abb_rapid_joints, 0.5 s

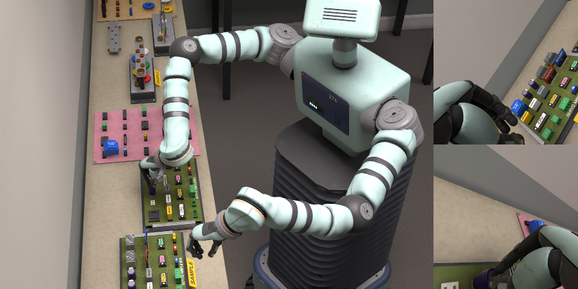R joints 108 41 -110 83 -131 104 -75, 586 -199 865, 0 0 -100, 27 -96 0, 0, tips 12 31 105, 14 48 106, 6 37 62. L joints 81 41 -23 60 101 -102 11, 680 201 1025, 0 0 -100, -71 70 0, 10, tips 13 -28 105, 18 -51 105, 4 -51 106. Torso joints 195. Base. Camera 1195 930 2160, -44 -59 -67, -80 60 0
T_ROB_R: MoveAbsJ [107.8,41.1,-109.9,82.5,-131.1,104.5,-74.6], vmax, fine, tool0;
T_ROB_R: g_MoveTo 0.0;
T_ROB_R: Set_thumb [12.5,30.5,104.8];
T_ROB_R: Set_index [13.7,48.4,105.7];
T_ROB_R: Set_middle [5.6,36.8,62.1];
T_ROB_L: MoveAbsJ [80.7,41.1,-23.5,60.2,101.2,-101.5,10.6], vmax, fine, tool0;
T_ROB_L: g_MoveTo 10.2;
T_ROB_L: Set_thumb [12.8,-28.0,104.7];
T_ROB_L: Set_index [17.8,-50.6,105.2];
T_ROB_L: Set_middle [3.6,-51.0,105.5];
Set_torso [195.4];
Set_base [0.0,0.0,0.0];

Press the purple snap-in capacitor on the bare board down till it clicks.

T_ROB_R: MoveAbsJ [106.0,39.9,-109.9,80.5,-131.2,103.3,-74.4], vmax, fine, tool0;
T_ROB_R: g_MoveTo 0.1;
T_ROB_R: Set_thumb [12.6,31.5,104.3];
T_ROB_R: Set_index [13.6,47.4,106.0];
T_ROB_R: Set_middle [5.6,36.6,62.3];
T_ROB_L: MoveAbsJ [81.4,40.5,-23.6,58.4,100.9,-101.2,9.6], vmax, fine, tool0;
T_ROB_L: g_MoveTo 10.1;
T_ROB_L: Set_index [17.7,-50.9,105.8];
T_ROB_L: Set_middle [3.6,-51.1,105.6];
Set_torso [194.3];
